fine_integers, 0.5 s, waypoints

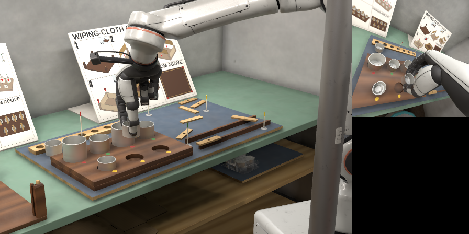R 376 434 921, 1 0 -100, 99 -10 1, 36, tips 22 37 177, 34 94 178, 9 95 178, -14 61 79, -31 59 72. Base. Camera -908 773 1413, 89 -32 -34, -34 -94 -1
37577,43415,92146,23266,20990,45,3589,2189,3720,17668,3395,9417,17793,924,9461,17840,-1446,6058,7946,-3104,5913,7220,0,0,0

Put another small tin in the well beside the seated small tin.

35780,43262,87982,22849,21530,-38,2188,2258,4744,17470,3295,9187,17648,904,8773,17631,-1486,6116,7912,-3020,5874,7259,5,3,0
